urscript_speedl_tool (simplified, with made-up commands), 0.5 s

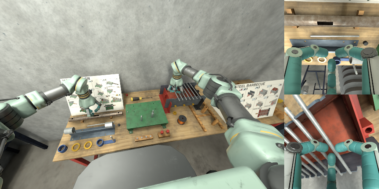R 273 564 577, 17 98 3, -60 8 79, 16, tips 0 -16 132, 14 8 132, -14 8 132. L -330 569 374, 2 99 -11, 76 5 64, 18, tips 0 17 133, 15 -8 132, -15 -8 132. Base. Camera 1522, 0 72 69, 100 0 0

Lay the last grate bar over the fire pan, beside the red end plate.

right: speedl(in_tool([-0.007, -0.003, -0.037, 0.00, 0.00, 0.00]), a=5)
right: rq_move(223)
right: set_thumb([0.000, 0.000, 0.000])
right: set_index([0.000, 0.000, 0.000])
right: set_middle([0.000, 0.000, 0.000])
left: speedl(in_tool([-0.008, 0.007, 0.120, -0.01, 0.04, 0.01]), a=5)
left: rq_move(223)
left: set_thumb([0.000, 0.000, 0.000])
left: set_index([0.000, 0.000, 0.000])
left: set_middle([0.000, 0.000, 0.000])
set_base([0.000, 0.000, 0.000])
